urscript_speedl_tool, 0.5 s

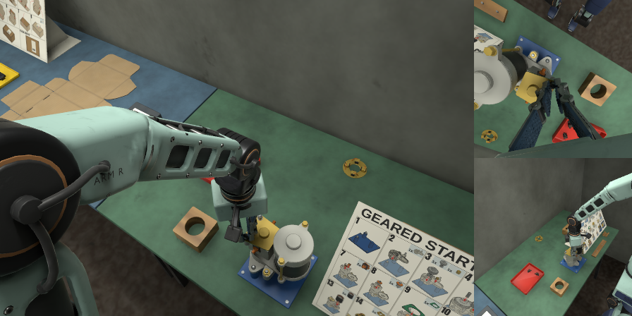R -50 695 326, -1 100 -1, -99 -1 -15, 10. Base. Camera 1719, -8 79 61, 100 10 0

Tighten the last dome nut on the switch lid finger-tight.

speedl(in_tool([0.000, -0.001, 0.000, -0.01, -0.01, 0.02]), a=5)
rq_move(210)
set_base([0.000, 0.000, 0.000])
